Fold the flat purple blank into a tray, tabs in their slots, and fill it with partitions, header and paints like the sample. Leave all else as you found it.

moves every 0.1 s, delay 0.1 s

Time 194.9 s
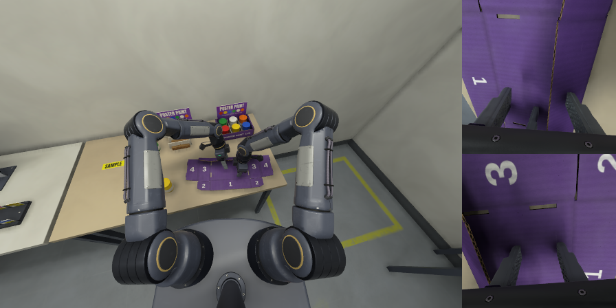C555 R512697354486599499507500400047e561577330 L496688363525595479500521598073e438586330 E499555

L499487514497500502500
L499485518498500504500
L498486523502500505500
L494486526505499505471
L490483518509498505500
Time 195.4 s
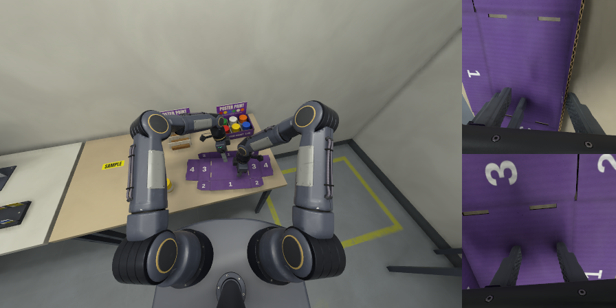C555 R512696354486599499507500400047e561576329 L494681374519596481498520598072e443586331 E499555

R500510499500500501525 L487482505512498505500
R501501499 L484492487514498504500
R500491498500501500500 L484508474512498502500
R497484490502501498500 L488523477507499501500
R493481480505500497500e483475487 L495530489
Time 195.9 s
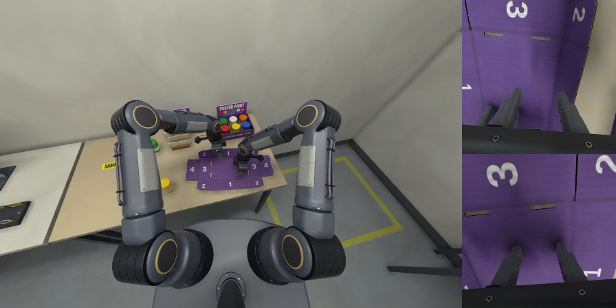C555 R512693352487599500506501400060e560573327 L487681368514599500494501600044e439572323 E499555

R490488471506500495500 L499533497
R488494465507500494500 L500532498500500500500
R487497463507501494500 L500524499
R488499465507501494500 L500517499
R492506475505501495500 L500512500
